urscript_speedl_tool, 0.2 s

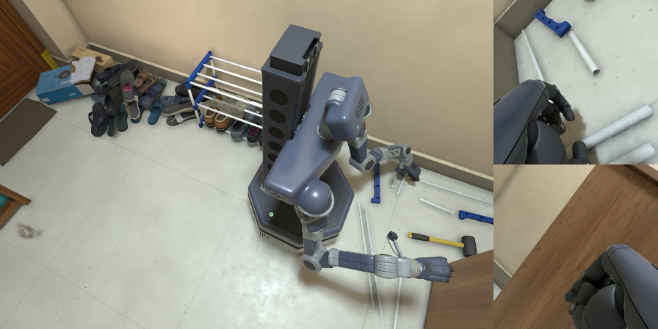R 615 1076 161, 64 77 -2, 77 -64 -3, 0, tips 21 44 81, 18 48 125, 6 43 75, -10 40 66, -22 38 59. L 832 1528 713, 0 100 0, -86 0 51, 16, tips 17 -25 107, 17 -69 108, 6 -44 75, -10 -40 66, -21 -39 59. Base. Camera 1586, -5 88 48, 100 5 0

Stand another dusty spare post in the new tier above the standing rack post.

speedl(in_tool([0.000, 0.000, 0.000, 0.00, 0.00, 0.00]), a=5) # right
rq_move(255) # right
set_thumb([0.000, 0.000, 0.000]) # right
set_index([0.000, 0.000, 0.000]) # right
set_middle([0.000, 0.000, 0.000]) # right
set_ring([0.000, 0.000, 0.000]) # right
set_little([0.000, 0.000, 0.000]) # right
speedl(in_tool([0.013, -0.029, 0.077, -0.01, 0.01, 0.04]), a=5) # left
rq_move(212) # left
set_thumb([0.000, 0.000, 0.000]) # left
set_index([0.000, 0.000, 0.000]) # left
set_middle([0.000, 0.000, 0.000]) # left
set_ring([0.000, 0.000, 0.000]) # left
set_little([0.000, 0.000, 0.000]) # left
set_base([0.000, 0.000, 0.00])
